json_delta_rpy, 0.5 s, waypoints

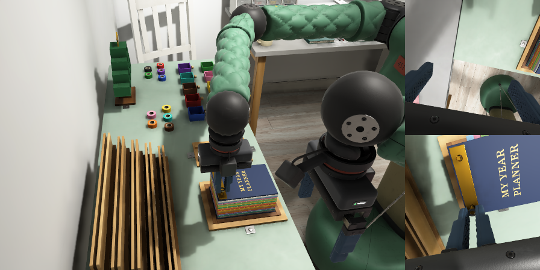R 826 238 100, 0 0 -100, -100 8 0, 11. L 745 478 256, -1 0 -100, -8 -100 0, 110. Camera 1006 752 684, -19 -76 -62, -97 24 1

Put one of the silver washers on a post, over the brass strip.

{"right": {"position": {"x": 0.2, "y": -0.1, "z": -12.3}, "grip": 0.00}, "left": {"position": {"x": -0.1, "y": 0.0, "z": 0.1}}}
